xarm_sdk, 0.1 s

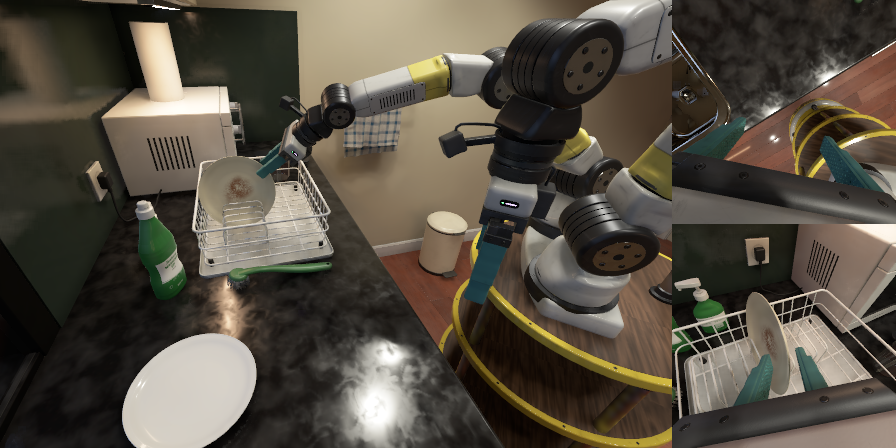R 839 229 190, 73 16 -66, 42 -87 25, 35. L 284 427 233, 0 0 -100, 0 -100 0, 110. Camera 318 832 523, 38 -75 -55, -89 -46 3
right.set_servo_cartesian([838.5, 229.4, 190.1, 158.9, -45.1, 41.3])
right.set_gripper_position(274)
left.set_servo_cartesian([284.5, 427.4, 233.4, 179.9, 0.1, 0.0])
left.set_gripper_position(850)

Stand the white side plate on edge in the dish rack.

right.set_servo_cartesian([828.3, 226.3, 199.0, 158.9, -45.1, 41.3])
left.set_servo_cartesian([304.8, 433.5, 226.0, 182.8, -0.1, -0.5])
left.set_gripper_position(541)
